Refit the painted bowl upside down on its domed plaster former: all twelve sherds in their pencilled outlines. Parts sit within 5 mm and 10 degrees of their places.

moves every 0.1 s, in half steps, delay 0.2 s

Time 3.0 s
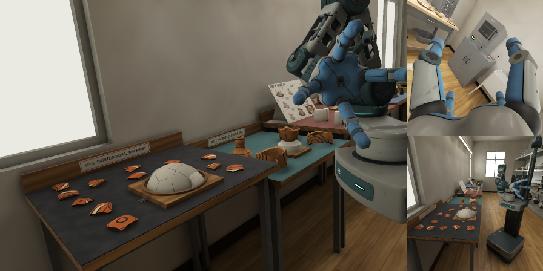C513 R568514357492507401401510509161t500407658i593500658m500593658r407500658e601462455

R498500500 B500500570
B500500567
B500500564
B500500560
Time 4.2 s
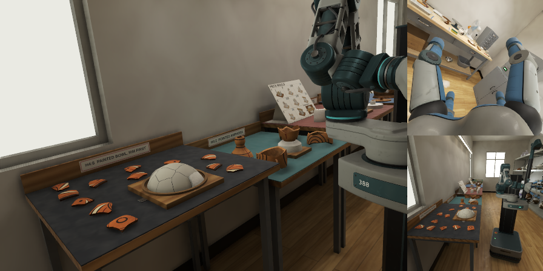C513 R606514336540507409409510461161t500407658i593500658m500593658r407500658e589462437

B500500511
B500500505
B501500499
B505500491
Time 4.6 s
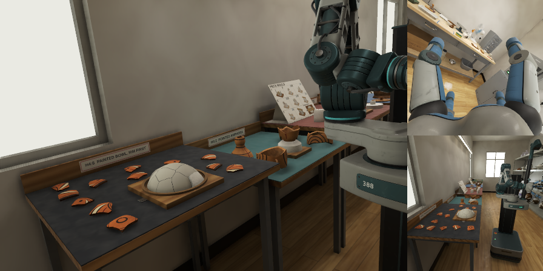C513 R608514336543507410410510458161t500407658i593500658m500593658r407500658e588462435

B511500481
B517500470
B522499462
R498500500 B526499454
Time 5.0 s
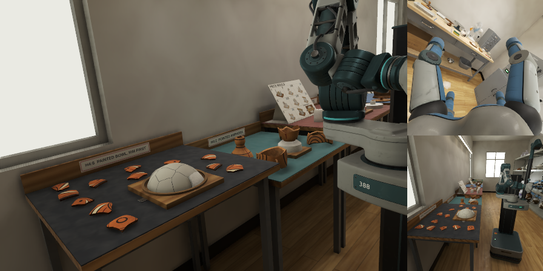C513 R600514335538507408408510463161t500407658i593500658m500593658r407500658e585462435

B530499449
B534498443
B537498435
R498500502 B540497431
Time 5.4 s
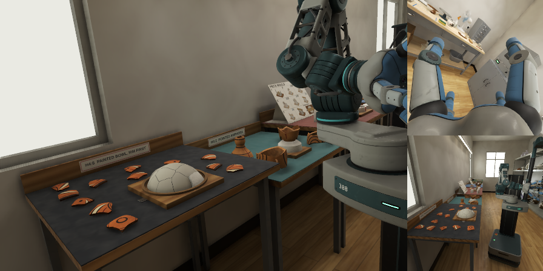C513 R575514334523507403403510478161t500407658i593500658m500593658r407500658e576462435

B543497428
B545497425
R498500500 B546497424
B546496422
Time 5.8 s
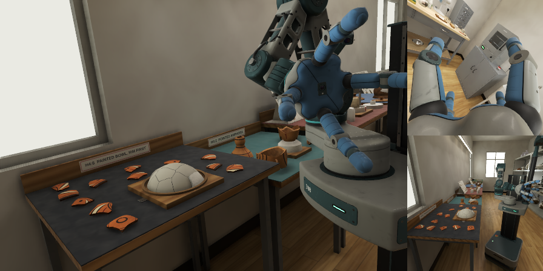C513 R539514339500507400401511500161t500407658i593500658m500593658r407500658e563462438

B546496422
B546496424
B544497428
B542497430
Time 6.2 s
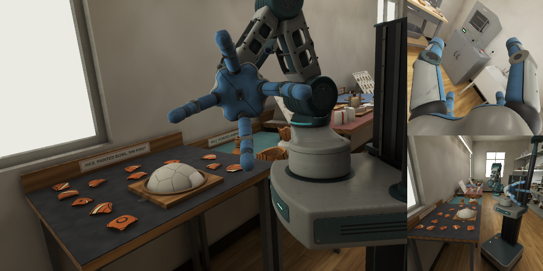C513 R499514357473507404404511528161t500407658i593500658m500593658r407500658e550462444

B540497433
B537497438
B533498446
B529498454
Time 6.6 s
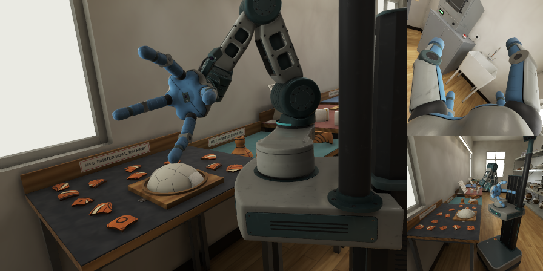C513 R472514377454507412412511547161t500407658i593500658m500593658r407500658e540462452

B524498460
B519499467
R502500498 B514499477
B510499484
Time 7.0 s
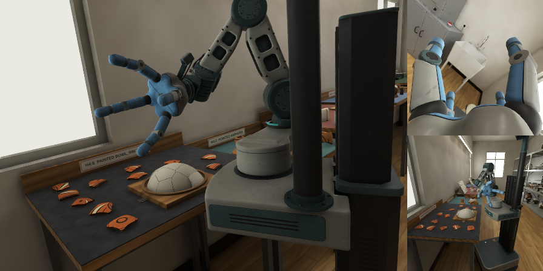C513 R460514390445507417418511556161t500407658i593500658m500593658r407500658e535462458

R502500498 B505499491
hold
R502498498
hold
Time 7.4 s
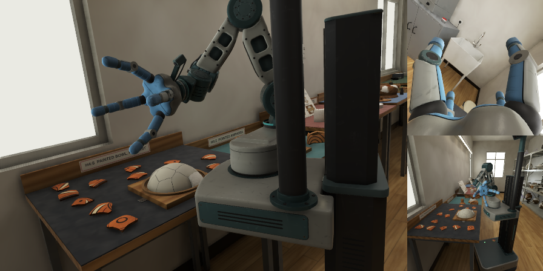C513 R457514393442507419419511558161t500407658i593500658m500593658r407500658e534462459

hold
hold
hold
R489510511503502492500t500503500i497500500m500497500r503500500 B500500500
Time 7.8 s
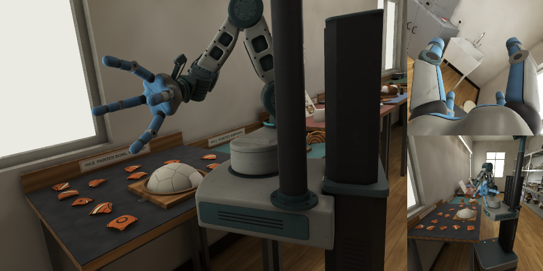C513 R458513393442507419419510558161t500407658i593500658m500593658r407500658e534462459

R477522523506502483500t500512500i488500500m500488500r512500500
R459538539510504467500
R443554553514508455500t500511500i489500500m500489500r511500500
R433562564518512450500t500511499i490500499m500490499r510500499
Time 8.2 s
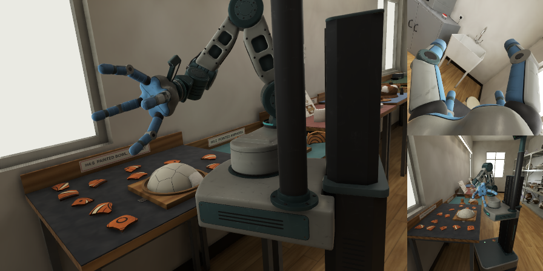C513 R453518398443518420422519560149t500417658i584500658m500584658r416500658e534462460

R429566568521514446500t500511500i489500500m500489500r511500500
R427566567521518446500t500511500i489500500m500489500r511500500
R427568567521522448500t500512500i489500500m500489500r511500500
R427568567522526450500t500512500i489500500m500489500r511500500
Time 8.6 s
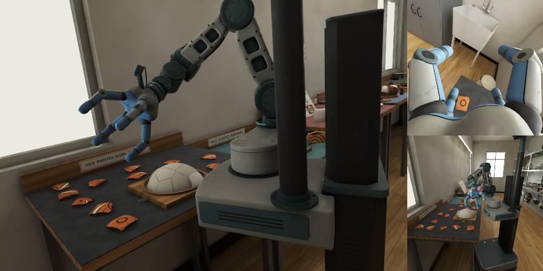C513 R438534412449550430440537571124t500429658i572500658m500572658r428500658e526463464

R427568565524526451500t500511500i489500500m500489500r511500500
R427568565526528453500t500512500i489500500m500489500r511500500e413526503
R427570565528530455500t500511500i489500500m500489500r511500500e407532498
R429570564527532459500t500505500i489500500m500489500r511500500e404534496
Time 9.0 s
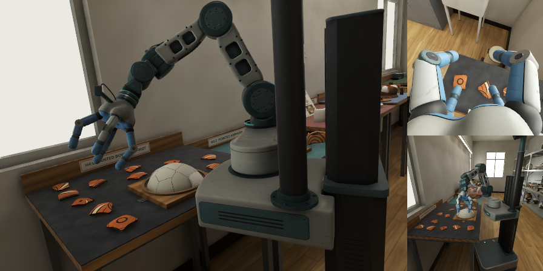C513 R422549427462578450469540586097t500444658i560500658m500560658r440500658e509467466

R425570563529534461500t500504500i495500500m500495500r505500500
R425572563533536464500i495500500m500495500r505500500
R427572563533536466500t500505499i494500499m500494499r506500499
R430570562534534468500t500501500i499500500m500499500r501500500
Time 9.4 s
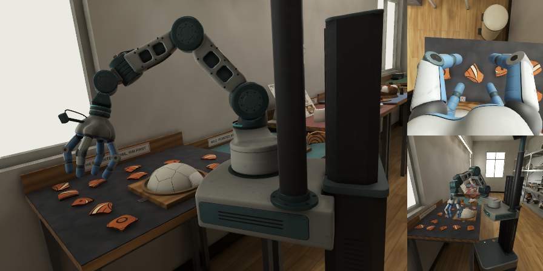C513 R406565442479595476503525597081t500451658i551500658m500551658r449500658e486475465

R434564556534532472500i499500500m500499500r501500500
R451548538527524481500
R469532524517514490500
R486516514511506495500
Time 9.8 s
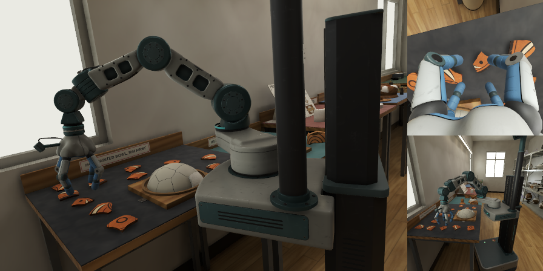C513 R393578454497600501528500596078t500452658i549500658m500549658r451500658e463486459

hold
hold
hold
R500514500500500502500t500505500i495500500m500495500r505500500
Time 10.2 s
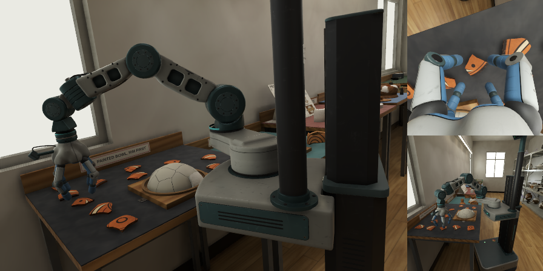C513 R392580456499600505531495595078t500452658i548500658m500548658r452500658e459488457

R500526500
R500534500498500500500t500505500i494500500m500494500r506500500e494518503
R500534500t500505500i494500500m500494500r506500500e494520503
R500526500t500505500i494500500m500494500r506500500e496514501
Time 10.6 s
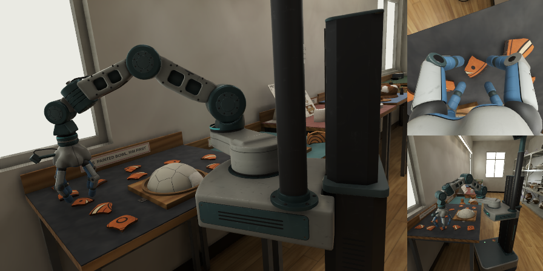C513 R392586456499600504531496595068t500457658i543500658m500543658r457500658e458491457

R500514498t500505500i494500500m500494500r506500500e498506500
R500506498t500505500i494500500m500494500r506500500e502504500
R500502500t500505500i494500500m500494500r506500500
Rt500505500i494500500m500494500r506500500
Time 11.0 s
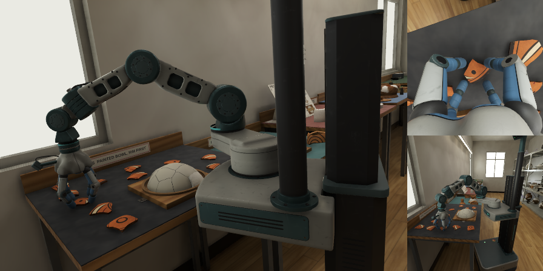C513 R392588456499600504531496595054t500463658i536500658m500536658r464500658e458493458

Rt500505500i494500500m500494500r506500500
Rt500505500i494500500m500494500r506500500
Rt500505500i500500499m500499500r500500499
Rt500505500i500500499r500500499
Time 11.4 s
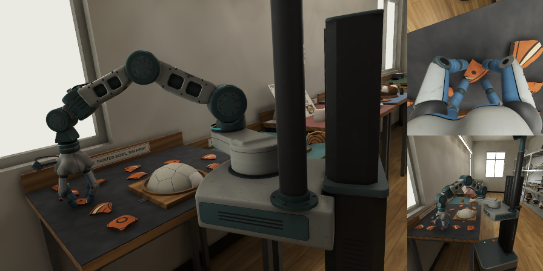C513 R392588456499600504531496595043t500469658i532500658m500531658r468500658e458493458

Rt500505500
Rt500501500i498500500m500496499r503500500
Rt500504497i491500497m500489496r509500497
Rr509500497
Rt500505498i492500498m500490497
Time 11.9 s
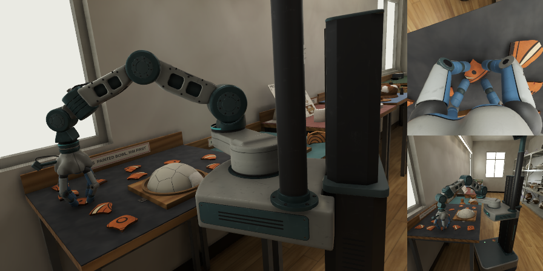C513 R392588456499600504531496595036t500474657i529500656m500529657r471500657e458493458

Rt500503499i493500498m500493498r507500498
Rt500504499i492500497m500493498r508500497
Ri491500497m500492497r509500497
Rt500505498i489500496m500491496r510500496
R500500500t500506498i488500496m500490496r511500496
R500494500i487500494m500488495r513500495
R500476500t500507497i486500494m500487495r514500495
R500460500t500508497i484500493m500486494r515500494
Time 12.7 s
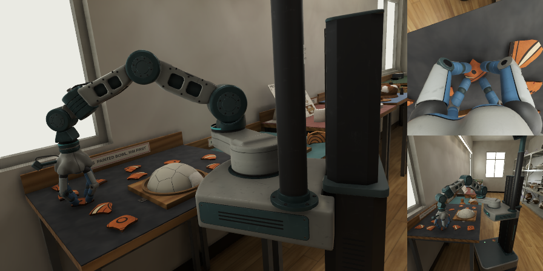C513 R392588456499600504531496595030t500476656i528500657m500525656r472500656e458493458

R500456500t500508496i483500493m500484493r516500493
R500464500t500509496i482500492m500483492r517500492
R498478500t500510496i481500492m500482492r518500492
Ri480500491m500481491r519500491
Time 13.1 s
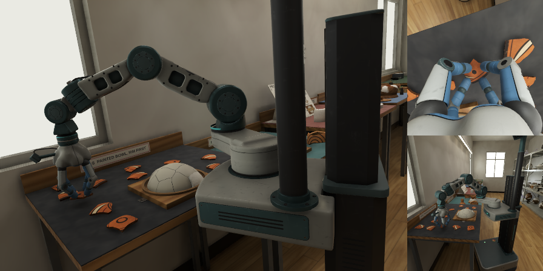C513 R392580456499600504531496595030t500477656i528500657m500526656r472500657e460489458

Rt500510495i479500490m500480490r520500490
hold
R502500500500498500500
R508498499502488498500
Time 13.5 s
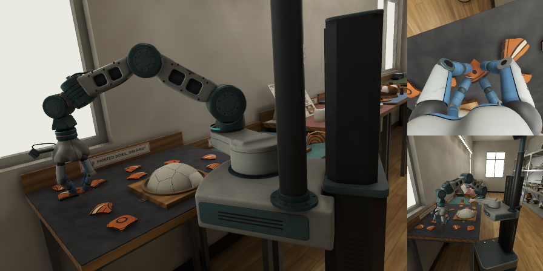C513 R391578456499600504531496595029t500478655i528500657m500526657r473500656e460488458

R519496496506476497500
R531494492509456493500
R543492491513438490500
R550490490514430486500
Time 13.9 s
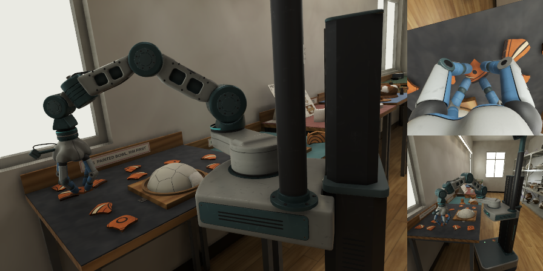C513 R395578455500600508513492599029t500478655i528500657m500526657r473500656e462486456

R554490489514426484500
R556490487515424480500
R556490487515424478500
R554490487513424475500
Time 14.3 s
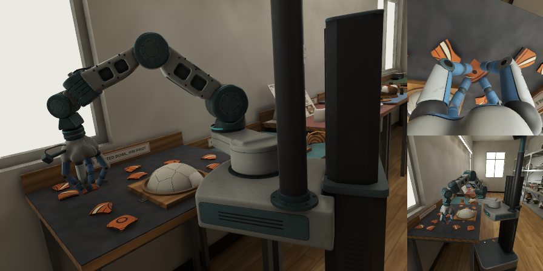C513 R407576453504598520458484589029t500478655i528500657m500526657r473500656e468480450

R554490489511426473500
R554490489512428469500
R554492487512428467500
R554492487510428465500e514488471
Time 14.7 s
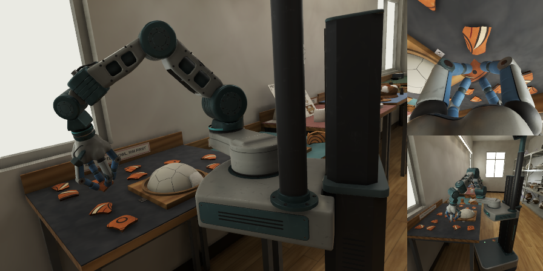C513 R417574452507595530419488557029t500478655i528500657m500526657r473500656e472475445

R556490489509430463500e513494473
R554490489509432461500
R554492489507432459500
R554492487506432456500
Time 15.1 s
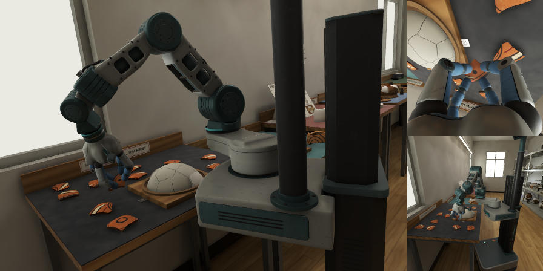C513 R429571450512590542401509507029t500478655i528500657m500526657r473500656e476473439

R554490489506434454500
R554492489506436452500
R554492487504438450500
R554490489505440448500
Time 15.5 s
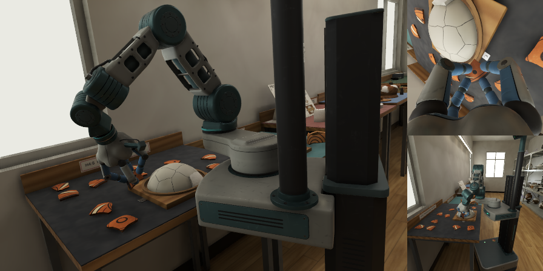C513 R441569448515583553418540460029t500478655i528500657m500526657r473500656e478470434

R554492491505442448500
R549500492502448452500
R543508497501456458500
R531522506502472470500
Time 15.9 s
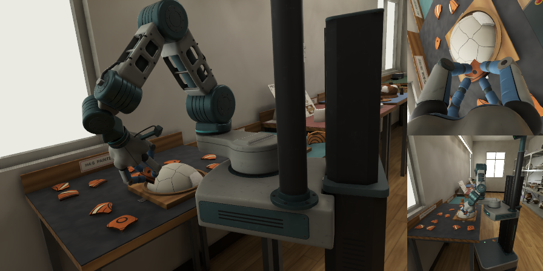C513 R454568446519574565469567433029t500478655i528500657m500526657r473500656e480468428

R521536513500486482500
R510534515
R504526513
hold
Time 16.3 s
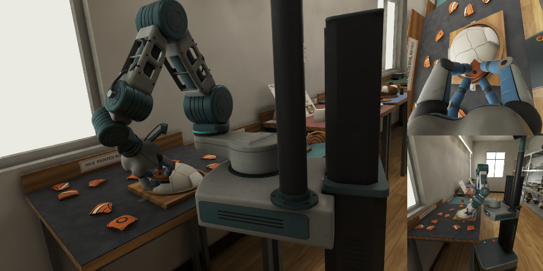C513 R459574448521570568489571430029t500478655i528500657m500526657r473500656e478470425

R500504500
hold
hold
R500504502
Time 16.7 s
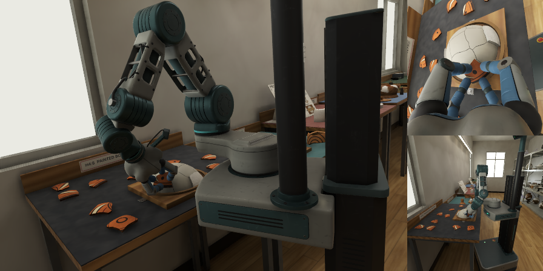C513 R459576449521570568489571430029t500478655i528500657m500526657r473500656e477471425

R499508506500498500500
R501512508e498512500
R501516506e500512500
R501512506
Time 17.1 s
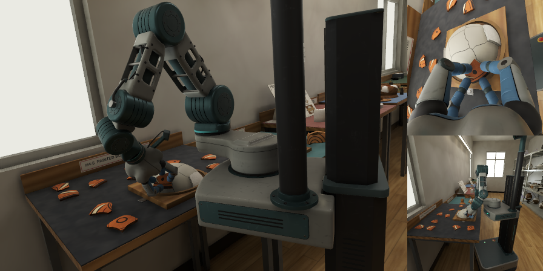C513 R459577450520570568490571430029t500478655i528500657m500526657r473500656e477472425

R501508504
hold
hold
R500500500
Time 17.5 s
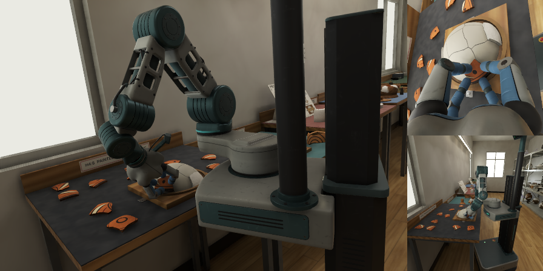C513 R459579450520571568489571430029t500478655i528500657m500526657r473500656e477474425

hold
Rt500509496m500480490r519500491
Rt500500499i490500495m500490495r509500496
R500498498t500482502i510500500m500511500r489500500
Rt500472503i524500501m500526501r474500501
R498496498t500470502i528500501m500530501r471500501
R497490492i520500501m500526502r480500501
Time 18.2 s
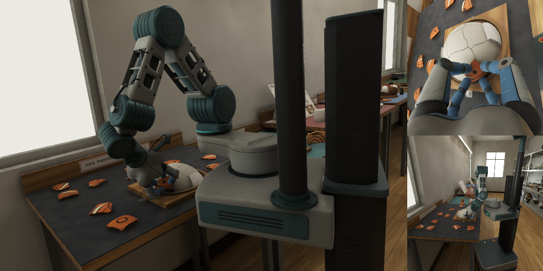C513 R460579450520570568489571430049t500464657i535500657m500531656r465500656e477473425

R494486485t500492500i509500500m500527502
R488476480500502502500m500519501
R476468479498504504500m500510500
R453474492493510511500m500501500
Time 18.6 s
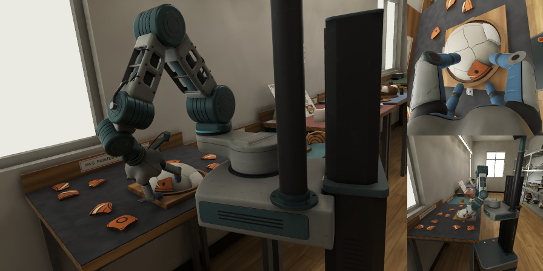C513 R458576447520571568489570430092t500446658i554500658m500557657r446500657e478472425

R428486509488516519500m500496500
R408498529485524526500m500495500
R394506541480528530500
R387510546478530529500
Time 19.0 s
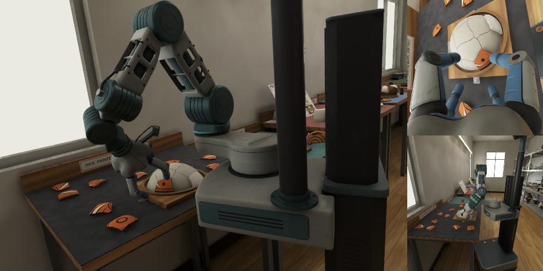C513 R447572447519577561475563427093t500446658i554500658m500558657r446500657e474470430

R387512546478532529500
R385512546476534527500
R385510546474534527500e460532557
R385510548475536525500
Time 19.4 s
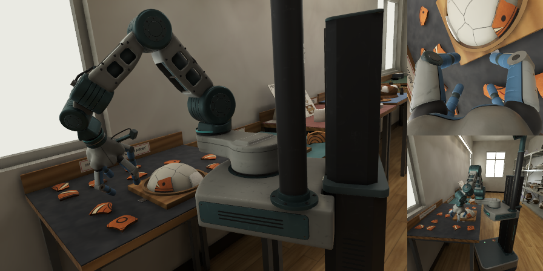C513 R419575457514590541443541428091t500446658i554500658m500555657r446500657e465474441

R387512546475536523500
R386514544473536521500
R386512544471536519500
R390510544472536517500
